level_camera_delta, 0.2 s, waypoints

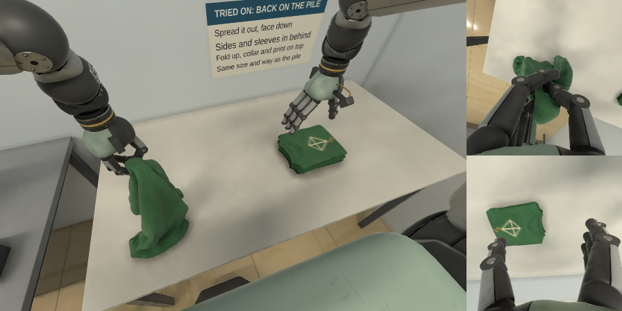R 231 364 439, 0 100 0, -95 0 -31, 126, tips 0 -75 145, 23 74 147, 0 74 147, -23 74 147. L -253 384 282, 1 100 1, 73 -1 68, 0, tips 0 5 142, 23 14 139, 0 -10 150, -23 10 142. Base. Head -18 50. Camera 645, 0 77 64, 100 0 0

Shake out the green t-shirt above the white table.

R500500500 L504494502500500500501t500481488i500501499m500525487r500504498 B500500500
